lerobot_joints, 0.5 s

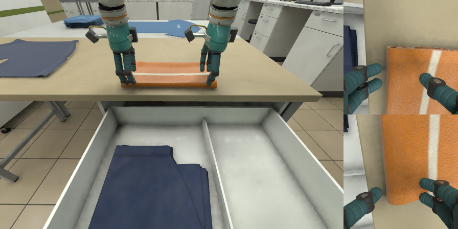R joints 98 33 -108 63 103 -55 48, 600 -117 238, 18 0 -98, 98 0 18, 51, tips 0 -35 145, 12 34 146, -12 34 147. L joints 92 36 -97 64 -86 61 48, 602 131 237, 17 0 -98, 98 0 17, 52, tips 0 35 145, 12 -34 146, -12 -34 146. Torso joints 485. Base. Head 0 43. Camera 191 0 437, 73 0 -68, 0 -100 0
{"right_j1.pos": 98.1, "right_j2.pos": 32.6, "right_j3.pos": -108.4, "right_j4.pos": 63.4, "right_j5.pos": 103.0, "right_j6.pos": -55.0, "right_j7.pos": 48.4, "right_grip.pos": 41, "right_thumb_x.pos": 0.0, "right_thumb_y.pos": -34.9, "right_thumb_z.pos": 145.4, "right_index_x.pos": 11.5, "right_index_y.pos": 33.8, "right_index_z.pos": 146.5, "right_middle_x.pos": -11.5, "right_middle_y.pos": 33.5, "right_middle_z.pos": 146.9, "left_j1.pos": 91.9, "left_j2.pos": 35.7, "left_j3.pos": -96.8, "left_j4.pos": 63.9, "left_j5.pos": -86.5, "left_j6.pos": 60.6, "left_j7.pos": 48.3, "left_grip.pos": 41, "left_thumb_x.pos": 0.0, "left_thumb_y.pos": 34.9, "left_thumb_z.pos": 145.1, "left_index_x.pos": 11.5, "left_index_y.pos": -34.1, "left_index_z.pos": 146.5, "left_middle_x.pos": -11.5, "left_middle_y.pos": -33.9, "left_middle_z.pos": 146.1, "t1.pos": 484.6, "forward.pos": 0.0, "left.pos": 0.0, "turn_left.pos": 0.0, "pan.pos": 0.0, "tilt.pos": 42.9}

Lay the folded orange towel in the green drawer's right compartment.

{"right_j1.pos": 95.9, "right_j2.pos": 30.1, "right_j3.pos": -109.6, "right_j4.pos": 59.5, "right_j5.pos": 103.7, "right_j6.pos": -53.2, "right_j7.pos": 46.8, "right_grip.pos": 41, "right_thumb_x.pos": 0.0, "right_thumb_y.pos": -35.2, "right_thumb_z.pos": 145.4, "right_index_x.pos": 11.5, "right_index_y.pos": 33.7, "right_index_z.pos": 146.5, "right_middle_x.pos": -11.5, "right_middle_y.pos": 33.9, "right_middle_z.pos": 146.9, "left_j1.pos": 89.6, "left_j2.pos": 34.0, "left_j3.pos": -97.2, "left_j4.pos": 60.8, "left_j5.pos": -87.0, "left_j6.pos": 58.8, "left_j7.pos": 46.9, "left_grip.pos": 41, "left_thumb_x.pos": 0.0, "left_thumb_y.pos": 34.7, "left_thumb_z.pos": 145.2, "left_index_x.pos": 11.5, "left_index_y.pos": -34.6, "left_index_z.pos": 146.4, "left_middle_x.pos": -11.5, "left_middle_y.pos": -33.5, "left_middle_z.pos": 146.1, "t1.pos": 484.7, "forward.pos": -0.1, "left.pos": 0.1, "turn_left.pos": 0.0, "pan.pos": 0.0, "tilt.pos": 42.9}
